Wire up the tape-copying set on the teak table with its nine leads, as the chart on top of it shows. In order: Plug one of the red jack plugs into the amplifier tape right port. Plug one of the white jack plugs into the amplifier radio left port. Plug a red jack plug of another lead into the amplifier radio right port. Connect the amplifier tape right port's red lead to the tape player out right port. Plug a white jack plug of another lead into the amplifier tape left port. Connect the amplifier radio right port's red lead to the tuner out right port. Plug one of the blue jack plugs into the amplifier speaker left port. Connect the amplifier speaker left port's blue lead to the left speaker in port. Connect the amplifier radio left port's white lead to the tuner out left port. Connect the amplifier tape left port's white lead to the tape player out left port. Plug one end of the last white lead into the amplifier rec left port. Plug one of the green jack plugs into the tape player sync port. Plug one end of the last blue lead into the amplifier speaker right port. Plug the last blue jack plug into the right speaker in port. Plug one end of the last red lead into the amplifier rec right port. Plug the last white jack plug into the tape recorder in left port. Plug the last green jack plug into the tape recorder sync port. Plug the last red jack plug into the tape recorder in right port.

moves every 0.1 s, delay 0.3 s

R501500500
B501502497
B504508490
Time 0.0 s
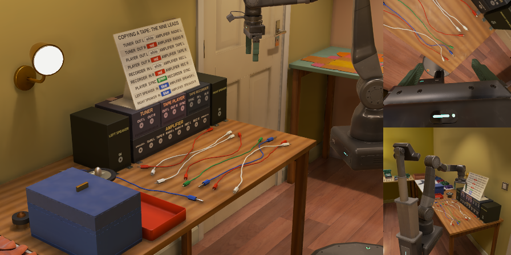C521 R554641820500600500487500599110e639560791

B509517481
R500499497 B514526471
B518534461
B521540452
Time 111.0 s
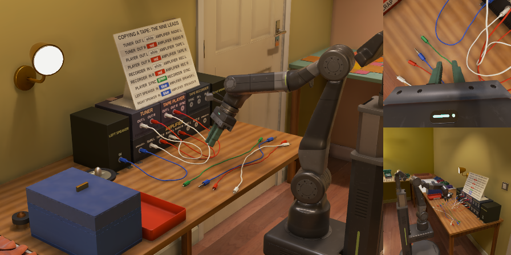C521 R512706752452586484468500595021e610619713

R522512469500480500500
R521512469500480499500
R520512470499480499500
R519512471499481500500
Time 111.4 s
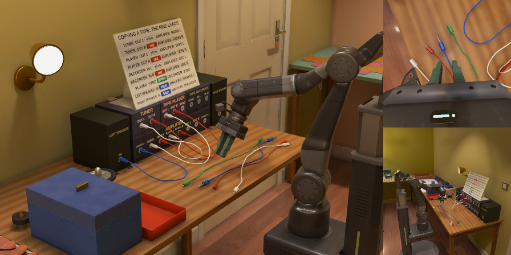C521 R521711739459586471441499581021e616620711

R519513472500481500500
R517515474500480500500
R514516478500481499500
R508513485500486499500
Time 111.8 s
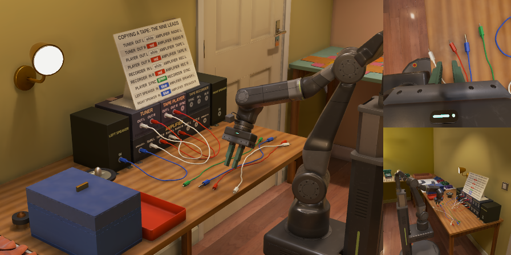C521 R529715728468586461423500564021e620621711

R503509492500491500500
R500505497500495500500
R500502499
hold
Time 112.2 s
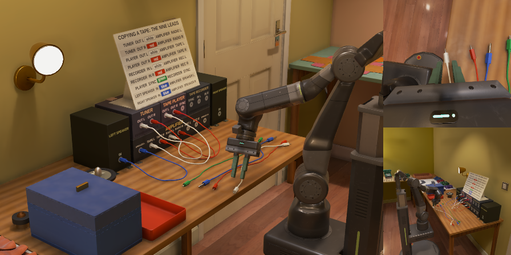C521 R535722718480587455408500540021e619620714

hold
hold
hold
R499500502
hold
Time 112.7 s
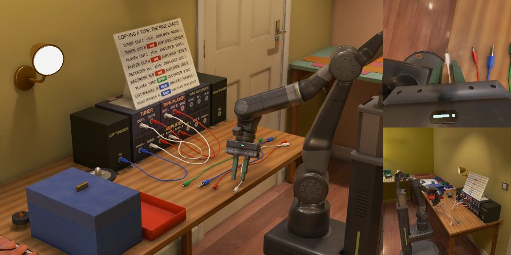C521 R535723717481587454407500538021e618620715

hold
R500500500
hold
R500502499
R499508496500499500500
R497514492
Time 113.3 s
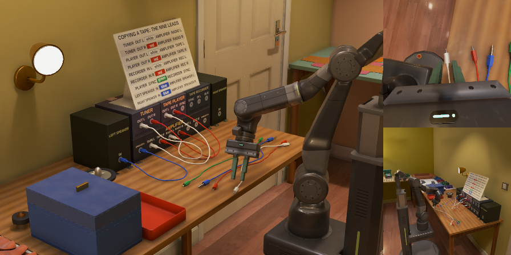C521 R534723718481587454407500538021e617620715

R496517490499498500500
R497516491
R498510495500499500500
hold
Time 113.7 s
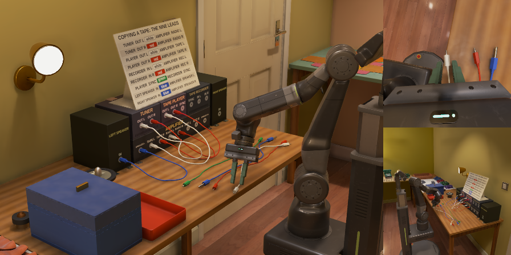C521 R534727715482587454407500537021e615619716

hold
R500499501500500500479
hold
R500500500
hold
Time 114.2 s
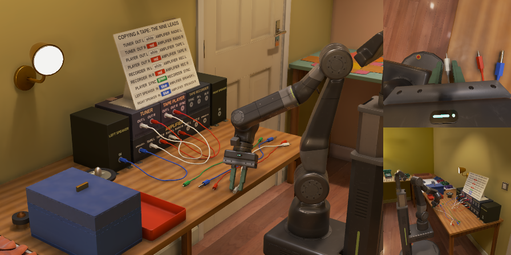C521 R533730713483587453406500535021e610619717

R500499500
R500491503500502500500
R500482508500506500500
R499478518500512501500
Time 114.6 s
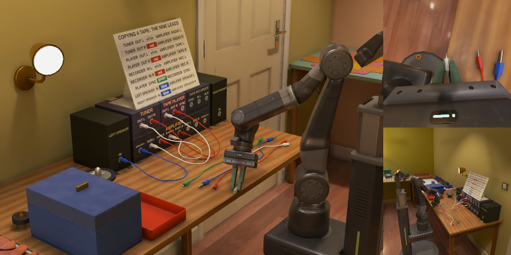C521 R533730713483587453406500535012e610619717

R497478527500516500500
R495481534500519500500
R495484538500520500500
R495486542500520500500
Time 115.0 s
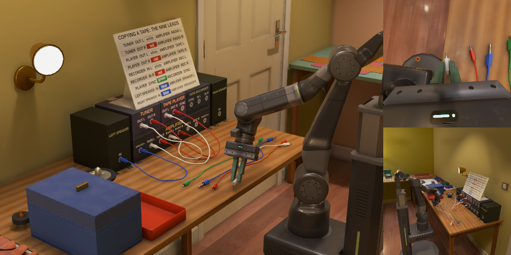C521 R533723719476586456411500546011e617620715

R495487544500520500500
R495488546500520500500
R494489547501520500500
R494490549501519500500
